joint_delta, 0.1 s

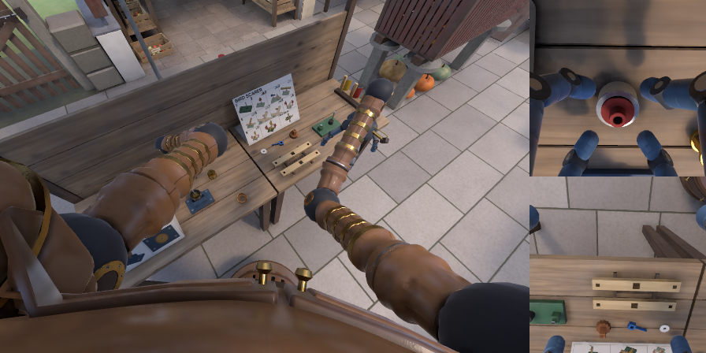R joints -29 37 46 91 -29 -116 -114, 718 -268 331, 0 0 -100, 0 100 0, 195, tips 0 -110 179, 109 0 179, 0 109 179, -109 0 179. L joints -6 61 117 66 -69 -55 105, 601 545 43, 0 0 -100, 100 -2 0, 70, tips 0 44 179, 45 1 179, 0 -45 179, -45 0 179. Torso joints 631. Base. Camera 105 12 1057, 48 8 -87, 16 -99 0

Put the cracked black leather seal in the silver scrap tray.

R500499500500501501500500t500500500m500500500 L472531505571504475467499t500500500i500500500m500500500r500500500 T501 B500500500
